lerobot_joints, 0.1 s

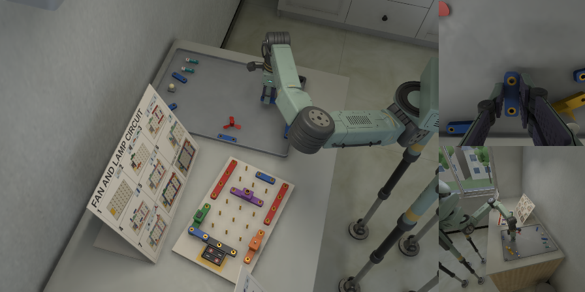R joints -43 109 89 115 72 83 -71, 648 -119 56, 0 0 -100, 1 -100 0, 19. Torso joints 577. Base. Camera 554 939 1227, 14 -56 -82, -96 -28 3
{"j1.pos": -43.5, "j2.pos": 108.9, "j3.pos": 88.5, "j4.pos": 114.8, "j5.pos": 72.1, "j6.pos": 83.4, "j7.pos": -71.0, "grip.pos": 16, "t1.pos": 576.8, "forward.pos": 0.0, "left.pos": 0.0, "turn_left.pos": 0.0}

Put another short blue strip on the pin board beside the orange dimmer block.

{"j1.pos": -45.3, "j2.pos": 109.2, "j3.pos": 85.5, "j4.pos": 114.7, "j5.pos": 70.6, "j6.pos": 85.8, "j7.pos": -69.9, "grip.pos": 9, "t1.pos": 577.0, "forward.pos": 0.0, "left.pos": 0.0, "turn_left.pos": 0.0}
